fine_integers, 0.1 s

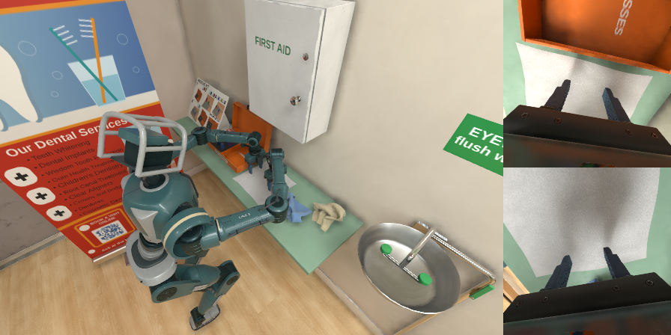R 544 -81 32, -1 -1 -100, 100 0 -1, 60. L 540 81 33, 0 0 -100, 100 0 0, 61. Base. Camera -4 -684 935, 41 60 -69, 81 -59 -4
54444,-8062,3218,22169,22235,-152,5981,53981,8137,3304,22163,22232,-68,6076,0,0,0

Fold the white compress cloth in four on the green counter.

54462,-7841,2959,22145,22244,-95,5981,53973,8182,3322,22158,22236,-63,6076,-11,8,5
